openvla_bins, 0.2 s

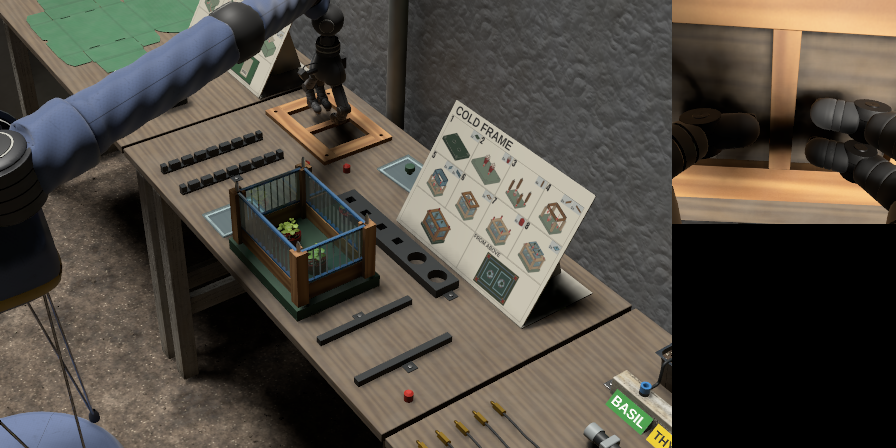R -19 -272 2688, 0 80 61, -54 -51 67, 32, tips 0 -28 159, 15 27 160, -15 26 160. Base. Camera 2237, -1 -79 -61

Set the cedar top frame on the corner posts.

128 129 127 128 128 128 54 128 128 128 128 128 128 128 128 128 128 128 128
